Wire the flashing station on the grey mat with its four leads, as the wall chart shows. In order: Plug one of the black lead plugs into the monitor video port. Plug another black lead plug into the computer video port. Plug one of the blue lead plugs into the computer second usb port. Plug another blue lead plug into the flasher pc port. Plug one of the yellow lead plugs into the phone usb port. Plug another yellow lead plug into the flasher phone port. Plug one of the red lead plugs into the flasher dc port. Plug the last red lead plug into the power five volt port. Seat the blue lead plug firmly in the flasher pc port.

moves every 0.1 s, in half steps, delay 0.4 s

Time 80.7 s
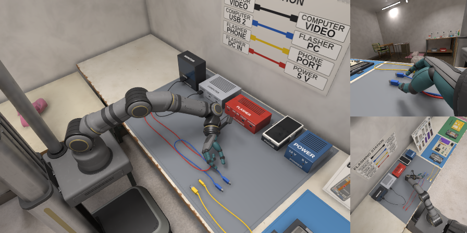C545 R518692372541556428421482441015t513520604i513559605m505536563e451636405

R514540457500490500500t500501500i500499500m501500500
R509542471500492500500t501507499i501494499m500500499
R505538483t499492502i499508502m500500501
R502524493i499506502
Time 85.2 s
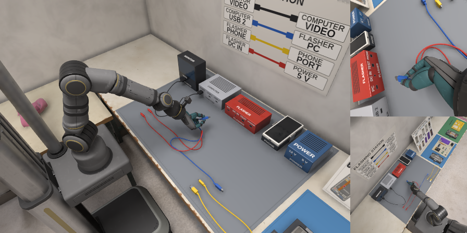C545 R508686427571536561509581442000t514531604i514546605m506538553e412599395

R531514551543466508500e582670362
R527514535529476504500e556632418
hold
Rt501515495i503485494
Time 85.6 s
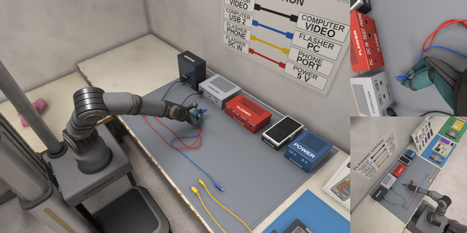C545 R508691442550520584516594469000t514531604i514546605m506538553e426609375

R503504503t500509497i502490496
Rt500508498i501491497
hold
hold
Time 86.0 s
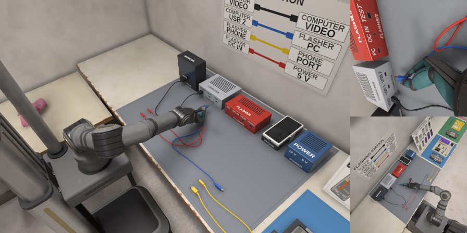C545 R511692448539507592516598486000t514531604i514546605m506538553e436630358

Rt501509497
hold
hold
R515502512505502515500
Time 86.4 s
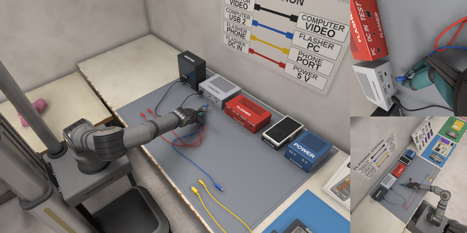C545 R511692448538506592516598487000t512530604i514547606m506538553e437632357

R527506522513504529500
R539508531517506543500
R539510533519506546500
R537508531513506538500t502511497i502488496
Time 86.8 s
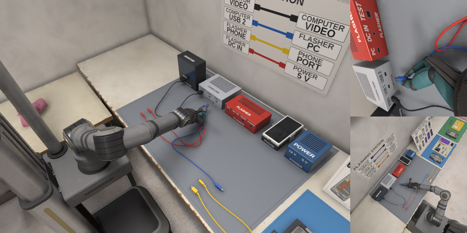C545 R511692448538506592516598487000t512530604i514547606m506538553e437632357

R533506526509504524500t502513496i502486495
Rt502515495i502484494
R512502510t502513495i501486494
Rt502509497i501490496
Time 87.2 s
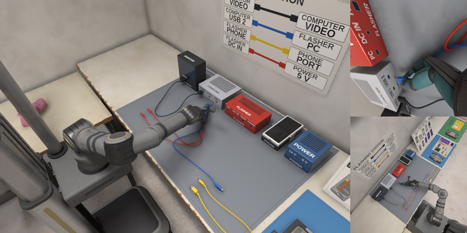C545 R516693451539506592500600493000t512530604i514547606m506538553e442640359

Ri501490496
Rt502510497
hold
hold
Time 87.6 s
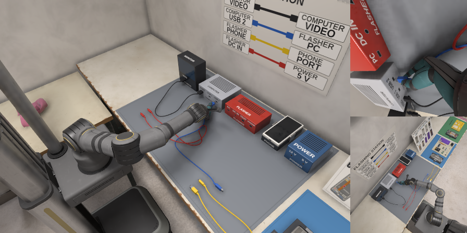C545 R520694455540507591489599497000t512531604i514546606m506538553e446645362

hold
hold
R505496502503502509500
R508496504506504517500
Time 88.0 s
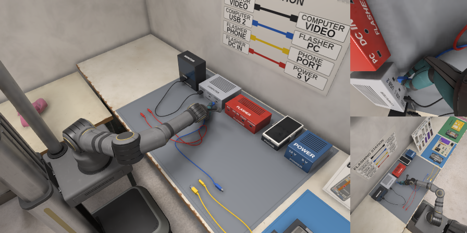C545 R520694455540507591489599497000t512530604i514547606m506538553e446645362

R508496506506504517500
R508498506
R505500507
R505502507
R502504506503500501500
R502504506
